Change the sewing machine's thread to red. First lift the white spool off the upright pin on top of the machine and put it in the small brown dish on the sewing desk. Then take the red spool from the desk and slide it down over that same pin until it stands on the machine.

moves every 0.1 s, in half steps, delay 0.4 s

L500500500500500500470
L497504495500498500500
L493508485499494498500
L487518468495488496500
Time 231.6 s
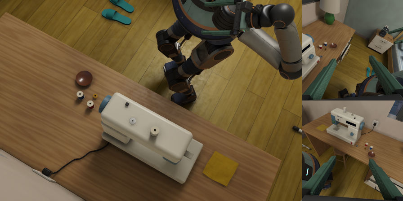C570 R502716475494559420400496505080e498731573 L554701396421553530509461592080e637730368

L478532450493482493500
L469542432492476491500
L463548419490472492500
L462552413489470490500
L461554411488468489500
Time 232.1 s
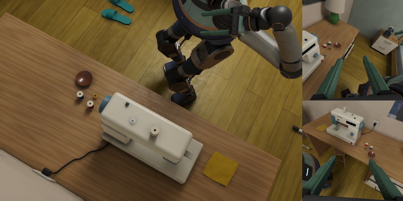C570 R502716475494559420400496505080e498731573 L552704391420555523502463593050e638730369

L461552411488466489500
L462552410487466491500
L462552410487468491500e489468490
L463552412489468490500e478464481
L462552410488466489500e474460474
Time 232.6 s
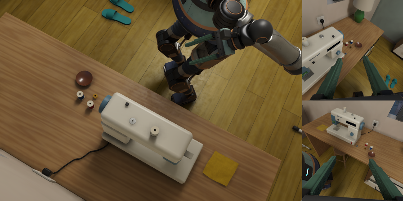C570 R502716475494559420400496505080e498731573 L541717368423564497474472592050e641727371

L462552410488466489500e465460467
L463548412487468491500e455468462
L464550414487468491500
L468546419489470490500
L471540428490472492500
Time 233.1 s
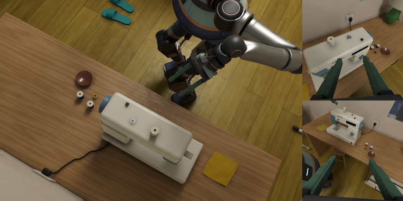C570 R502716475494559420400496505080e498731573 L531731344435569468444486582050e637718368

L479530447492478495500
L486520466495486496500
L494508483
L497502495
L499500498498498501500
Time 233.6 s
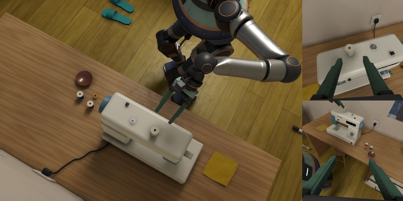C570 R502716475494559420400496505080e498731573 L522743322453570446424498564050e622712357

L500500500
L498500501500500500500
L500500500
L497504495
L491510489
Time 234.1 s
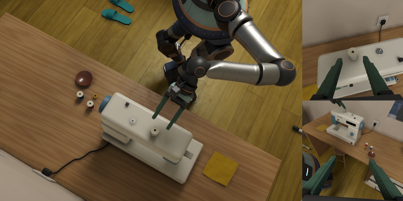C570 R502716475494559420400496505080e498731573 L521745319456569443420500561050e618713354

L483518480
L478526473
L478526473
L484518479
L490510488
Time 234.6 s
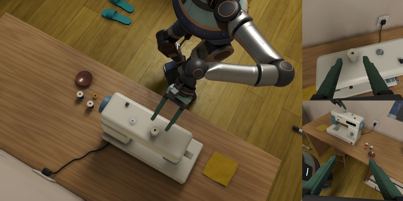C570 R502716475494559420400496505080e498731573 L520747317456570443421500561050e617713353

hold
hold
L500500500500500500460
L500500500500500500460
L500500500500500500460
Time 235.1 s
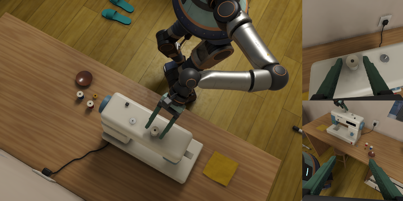C570 R502716475494559420400496505080e498731573 L515752312456570443421500561050e612715351

L500500500500500500465
hold
hold
L500498500
L500492500
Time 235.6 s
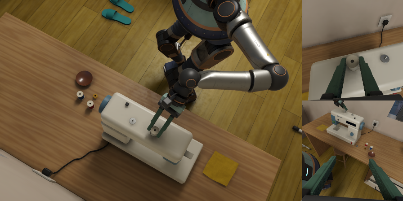C570 R502716475494559420400496505080e498731573 L515752312456570443421500561029e612715351

L500482500
L500472500
L498464501
L498460501
L499462498
L499472498
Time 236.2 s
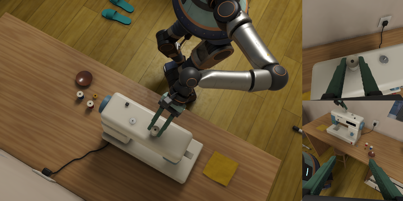C570 R502716475494559420400496505080e498731573 L515749312456570443421500561029e612715351

L500480500
L500490500
hold
hold
L493500507
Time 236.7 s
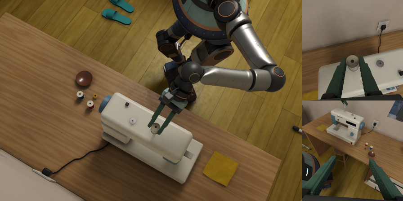C570 R502716475494559420400496505080e498731573 L515739312456570443421500561029e610716350

L483498518
L467496535
L451494550499502498500
L438496563499506498500
L430498573500508500500
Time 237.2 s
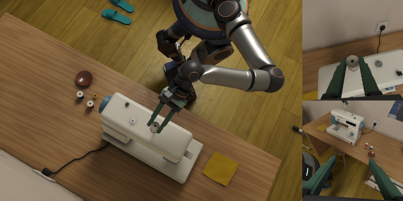C570 R502716475494559420400496505080e498731573 L514739313456570443421500561029e609717349

L426500577499510503500
L424504579498512501500
L427510575500512500500
L428516576500512500500e415524511
L429520575498512501500
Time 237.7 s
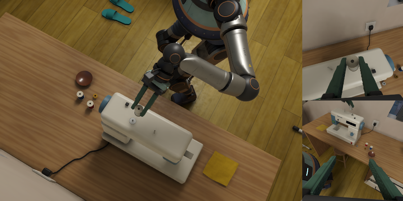C570 R502716475494559420400496505080e498731573 L497738331453570446424500565029e586728344

L429526575498514501500
L430534573500514500500
L432538569501512502500
L435546569501512502500
L438554567500512500500
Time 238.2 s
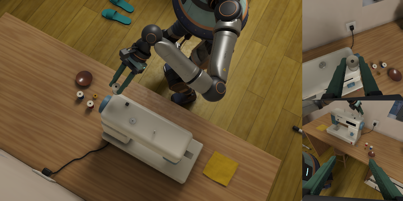C570 R502716475494559420400496505080e498731573 L479742349448570450431500573029e566734346

L441560563500512500500
L445564559500512500500
L446570557501514502500
L451574554499514503500
L455580549498512501500
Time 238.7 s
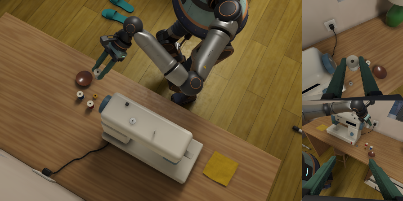C570 R502716475494559420400496505080e498731573 L460755368443570457440500580029e548741355

L459584547500512500500
L463586542500514500500
L465590539500514500500
L469592534500510500500
L475594532500510500500
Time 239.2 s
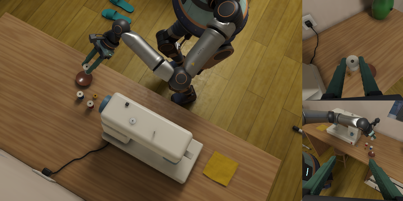C570 R502716475494559420400496505080e498731573 L446776383438570463449501586029e540750363

L478584526501508502500
L483570518
L490550514
L495530508
L498512504500502500500
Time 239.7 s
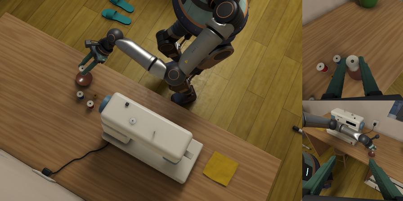C570 R502716475494559420400496505080e498731573 L437803392435570470459500591029e536761373

hold
L501500497
hold
hold
hold
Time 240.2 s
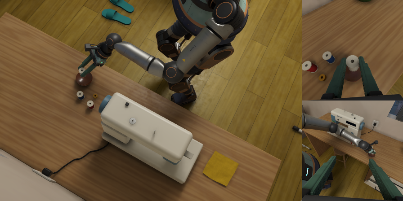C570 R502716475494559420400496505080e498731573 L435811395434570471460500591029e536764377

L499506498e496492498
L501516497e495490496
L501530494e496494498
L501540494e499504503
L500536496
L500530500
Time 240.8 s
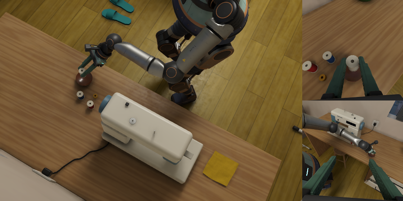C570 R502716475494559420400496505080e498731573 L435811394434570471460500592029e536764376

L500522500
L500516500500500500512
L500508500
hold
hold
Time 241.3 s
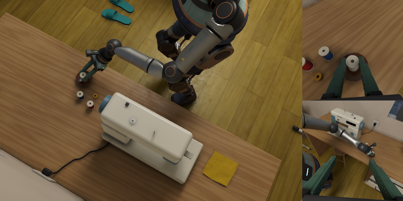C570 R502716475494559420400496505080e498731573 L435821393434570471459500591029e535765377

hold
hold
L504490502
L510478501500500500509
L519460497500498500500
L530448488500494500500e514476465
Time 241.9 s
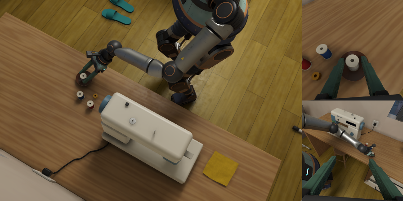C570 R502716475494559420400496505080e498731573 L435822393434570471459500591041e535765377

L542448462500486500500
L549458436500478500500
L549478417502474499500
L544498408502472499500
L535514417500476500500
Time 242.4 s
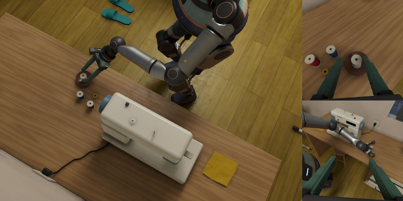C570 R502716475494559420400496505080e498731573 L441813391435569469457500590050e537762372

L526522432499482498500
L512520455499490498500
L502518477500496500500
L500512493
hold
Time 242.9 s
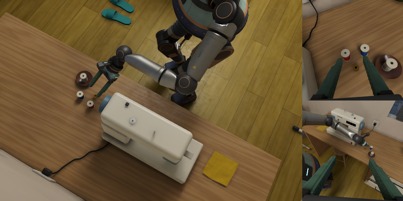C570 R502716475494559420400496505080e498731573 L453811368445570454436500577050e548759362

hold
hold
hold
L498500501
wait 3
L496504498
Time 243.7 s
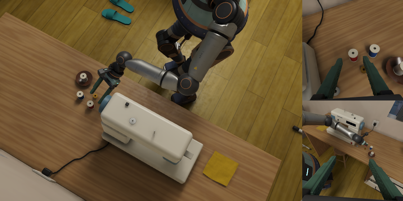C570 R502716475494559420400496505080e498731573 L453813365446570454435500576050e549759362

L490510492
L481522486
L477530482
L477530482
L479524485
L484518486
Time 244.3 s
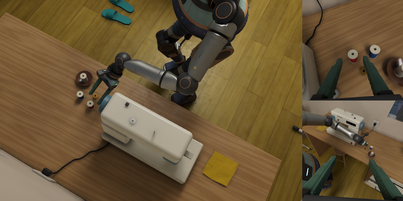C570 R502716475494559420400496505080e498731573 L452815364446570454435500576050e548760362

L489512490
L495506496
L497502499
hold
L500500500498500501460
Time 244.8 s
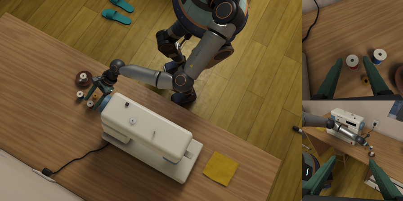C570 R502716475494559420400496505080e498731573 L446822359446570454435500576050e544762366

L500500500498500501460
L501502502500500500460
L500500500500500500462
hold
hold
L500494500
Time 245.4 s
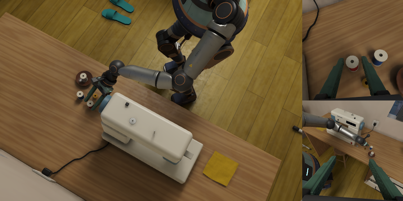C570 R502716475494559420400496505080e498731573 L446822359446569453435500576038e544762367

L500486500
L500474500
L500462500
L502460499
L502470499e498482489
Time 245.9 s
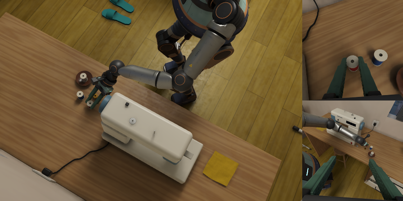C570 R502716475494559420400496505080e498731573 L446822359446569453435500576026e544762367

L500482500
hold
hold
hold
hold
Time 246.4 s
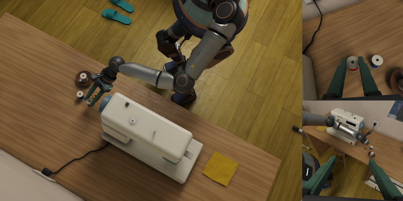C570 R502716475494559420400496505080e498731573 L446813359445569453435500576027e544758364

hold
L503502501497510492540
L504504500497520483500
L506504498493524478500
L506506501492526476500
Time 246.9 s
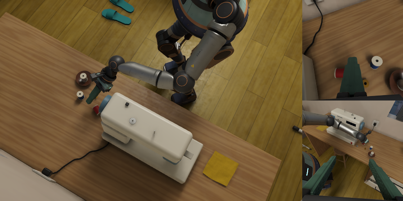C570 R502716475494559420400496505080e498731573 L446812359445569453435500576000e544758364

L506504501494528475500
L504504500494528475500
L504504500494528475500
L506504501494528475500
L506502501493528478500
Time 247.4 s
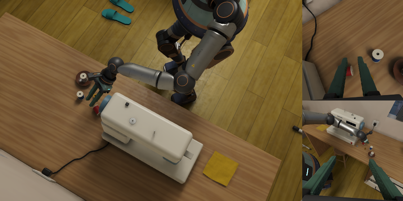C570 R502716475494559420400496505080e498731573 L447813359449575459450512586029e544755362

L507504500492528476500
L506502498494528475500
L504502500494528475500
L506502501494528475500
L507504500494528475500
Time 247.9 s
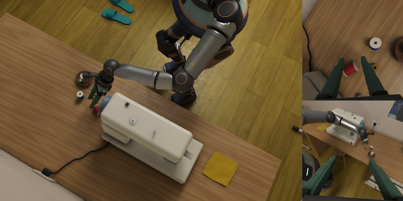C570 R502716475494559420400496505080e498731573 L449814360457585468482526595040e541750362

L506502498492528476500
L506502498492528476500
L506500498494528475500
L506502498495528477500
L506502498492528476500
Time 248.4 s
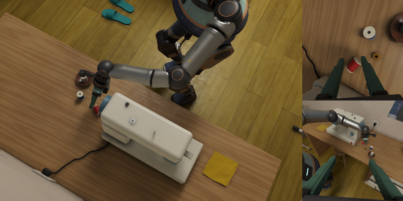C570 R502716475494559420400496505080e498731573 L450815360470592473515532594040e537748365

L506500498492528476500
L506500498494528475500
L507500496492528476500
L505500497492528476500
L505500497492528476500
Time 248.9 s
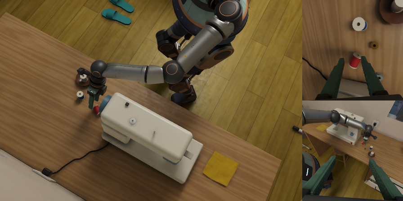C570 R502716475494559420400496505080e498731573 L452816360484595474546531583040e531746370

L508500497493526478500
L508500497495522482500
L505500497498512489500
hold
hold
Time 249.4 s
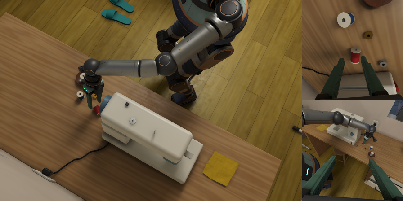C570 R502716475494559420400496505080e498731573 L453816359496596471570523567040e525744376

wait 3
L500502500
hold
L500502500
hold
hold
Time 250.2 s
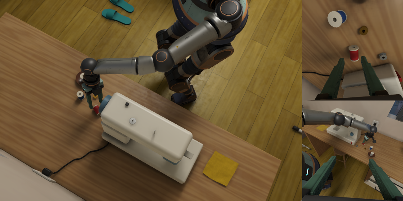C570 R502716475494559420400496505080e498731573 L455816359501595469579518559040e523744379

L500508500499500498496
L500516500
L501530497500502500500
L500538496
L498536494
L498528494
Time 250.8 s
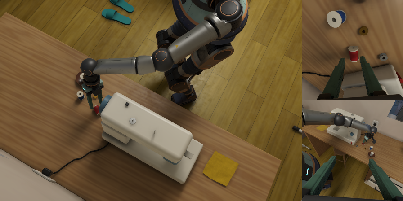C570 R502716475494559420400496505080e498731573 L455819359502595469579518559036e523745380

L500520493
L500516496
L501510497
hold
hold
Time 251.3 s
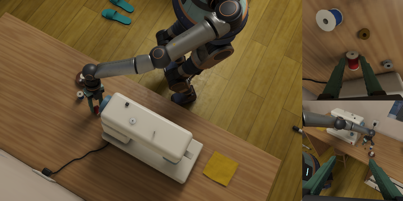C570 R502716475494559420400496505080e498731573 L455827357501595469579518558036e521749384

L500500500500500500464
L500500500
hold
hold
L500494500
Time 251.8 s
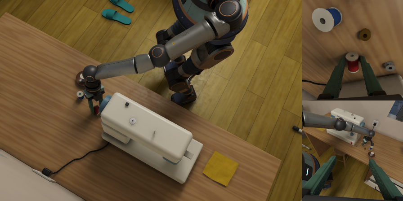C570 R502716475494559420400496505080e498731573 L455829357501595469579518558030e521750386

L500486500
L501472497
L502456499
L500454500
L500466500
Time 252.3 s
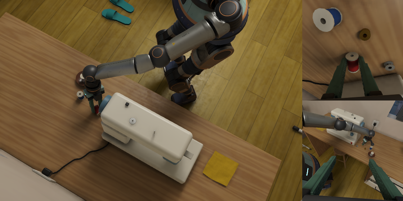C570 R502716475494559420400496505080e498731573 L455828357501595469579518558028e521749386

L500480500
L500492500
hold
hold
L500490500
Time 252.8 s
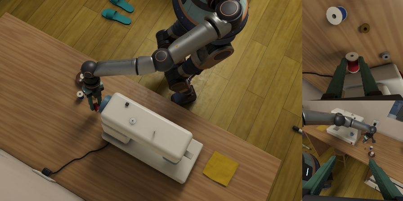C570 R502716475494559420400496505080e498731573 L455818357501595469579518558028e523745379

L500474500500498500500
L500450500502496506500
L500432500502492511500
L500418500505488518500
L498414501509484525500
L499418498508480528500
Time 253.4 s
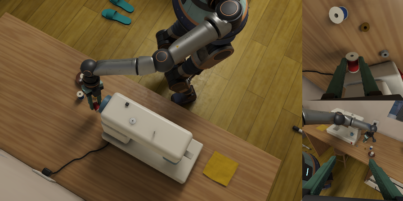C570 R502716475494559420400496505080e498731573 L455815357501595469579518559028e524743378

L501424497508480528500
L501426497509480530500
L502426496509480530500
L504424495509480530500
L506426494508480528500
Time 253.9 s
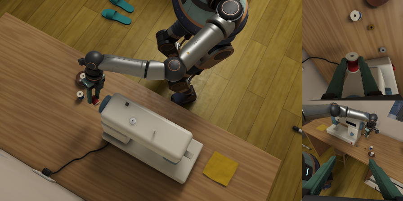C570 R502716475494559420400496505080e498731573 L454790356484595473564531571028e535733362

L506426491506480529500
L508426490506482529500
L513424487508480531500
L516426485509480530500
L520430483509482530500
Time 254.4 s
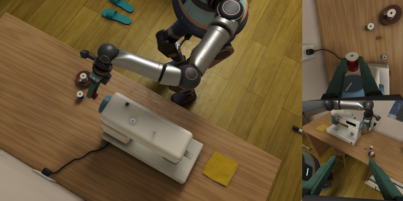C570 R502716475494559420400496505080e498731573 L456771355465590475541539582028e545729355

L522430479508480531500
L529434475508480531500
L535440473508480528500
L544448468508480528500
L549454465508480531500
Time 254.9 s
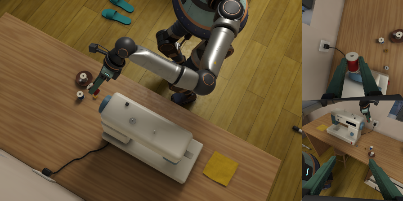C570 R502716475494559420400496505080e498731573 L460751351445579473514541590028e557726349

L552466462508482528500
L556476458508482528500
L558488457509480530500
L562496456509480530500
L562500456508480528500
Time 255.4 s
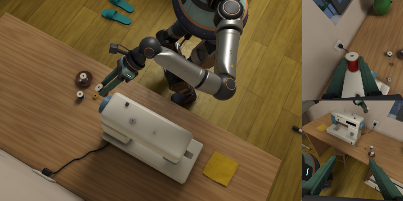C570 R502716475494559420400496505080e498731573 L472734342430561464482533593028e579725344

L564502455506480529500
L564502455506480529500e591492528
L569504452508482528500
L576506448509484525500
L578512448506488517500
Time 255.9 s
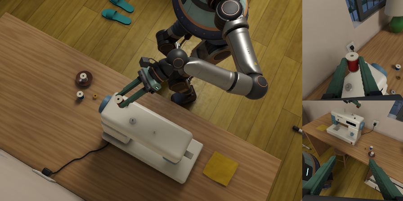C570 R502716475494559420400496505080e498731573 L487731331423545455459519589028e601723346

L565516457504492510500
L550520466
L534526479
L520532487
L508530495
